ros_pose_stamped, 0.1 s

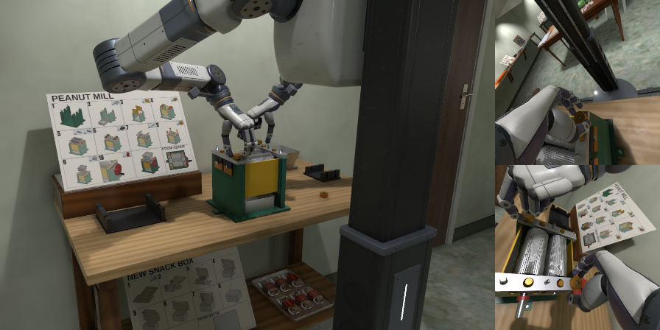R 476 -84 978, 0 -1 -100, 46 89 -1, 37, tips 14 18 125, 24 69 126, 6 71 125, -10 41 63, -22 40 57. L 356 71 979, 0 0 -100, 89 45 0, 25, tips 26 -30 122, 25 -74 126, 3 -66 124, -10 -42 56, -22 -42 51. Base. Camera -586 644 1261, 81 -52 -28, -54 -84 1
right_pose: {position: {x: 0.4757, y: -0.0837, z: 0.9776}, orientation: {x: -0.235, y: -0.972, z: 0.003, w: 0.001}}
right_gripper: {position: 0.0371}
right_thumb: {thumb_x: 0.0136, thumb_y: 0.0179, thumb_z: 0.1248}
right_index: {index_x: 0.0236, index_y: 0.0691, index_z: 0.1256}
right_middle: {middle_x: 0.0064, middle_y: 0.0710, middle_z: 0.1252}
right_ring: {ring_x: -0.0098, ring_y: 0.0411, ring_z: 0.0633}
right_little: {little_x: -0.0220, little_y: 0.0395, little_z: 0.0569}
left_pose: {position: {x: 0.3556, y: 0.0707, z: 0.9789}, orientation: {x: 0.524, y: 0.852, z: 0.002, w: 0.001}}
left_gripper: {position: 0.0249}
left_thumb: {thumb_x: 0.0265, thumb_y: -0.0303, thumb_z: 0.1224}
left_index: {index_x: 0.0247, index_y: -0.0739, index_z: 0.1258}
left_middle: {middle_x: 0.0032, middle_y: -0.0664, middle_z: 0.1236}
left_ring: {ring_x: -0.0103, ring_y: -0.0420, ring_z: 0.0561}
left_little: {little_x: -0.0219, little_y: -0.0416, little_z: 0.0508}
base: {forward: 0.0000, left: 0.0000, turn_left: 0.000}

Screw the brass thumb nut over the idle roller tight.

right_pose: {position: {x: 0.4786, y: -0.0842, z: 0.9776}, orientation: {x: -0.067, y: -0.998, z: 0.000, w: -0.003}}
right_gripper: {position: 0.0311}
right_thumb: {thumb_x: 0.0136, thumb_y: 0.0269, thumb_z: 0.1248}
right_index: {index_x: 0.0236, index_y: 0.0652, index_z: 0.1256}
right_middle: {middle_x: 0.0064, middle_y: 0.0680, middle_z: 0.1252}
right_ring: {ring_x: -0.0098, ring_y: 0.0400, ring_z: 0.0663}
right_little: {little_x: -0.0210, little_y: 0.0395, little_z: 0.0599}
left_pose: {position: {x: 0.3570, y: 0.0704, z: 0.9789}, orientation: {x: 0.368, y: 0.930, z: 0.002, w: 0.001}}
left_gripper: {position: 0.0250}
left_thumb: {thumb_x: 0.0165, thumb_y: -0.0282, thumb_z: 0.1244}
left_index: {index_x: 0.0237, index_y: -0.0689, index_z: 0.1258}
left_middle: {middle_x: 0.0052, middle_y: -0.0693, middle_z: 0.1246}
left_ring: {ring_x: -0.0103, ring_y: -0.0410, ring_z: 0.0631}
left_little: {little_x: -0.0209, little_y: -0.0396, little_z: 0.0568}
base: {forward: 0.0000, left: -0.0001, turn_left: 0.000}
